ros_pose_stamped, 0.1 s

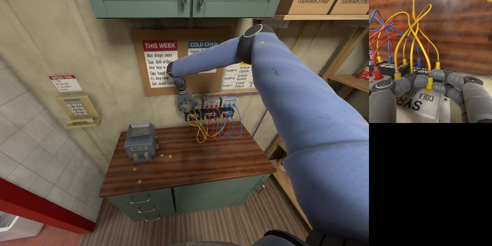R 951 -156 1152, 12 -26 -96, 5 96 -26, 5, tips 0 -16 159, 15 8 160, -15 13 161. Base. Camera 141 -15 1725, 75 -10 -65, -13 -99 0
pose: {position: {x: 0.9508, y: -0.1557, z: 1.1519}, orientation: {x: 0.017, y: 0.989, z: -0.131, w: 0.062}}
gripper: {position: 0.0045}
thumb: {thumb_x: 0.0000, thumb_y: -0.0162, thumb_z: 0.1586}
index: {index_x: 0.0152, index_y: 0.0084, index_z: 0.1603}
middle: {middle_x: -0.0152, middle_y: 0.0133, middle_z: 0.1605}
base: {forward: 0.0000, left: 0.0000, turn_left: 0.000}

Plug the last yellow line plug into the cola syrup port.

pose: {position: {x: 0.9597, y: -0.1559, z: 1.1528}, orientation: {x: 0.018, y: 0.989, z: -0.131, w: 0.064}}
gripper: {position: 0.0000}
thumb: {thumb_x: 0.0000, thumb_y: 0.0028, thumb_z: 0.1463}
index: {index_x: 0.0152, index_y: -0.0065, index_z: 0.1508}
middle: {middle_x: -0.0152, middle_y: -0.0019, middle_z: 0.1516}
base: {forward: 0.0001, left: 0.0000, turn_left: 0.000}
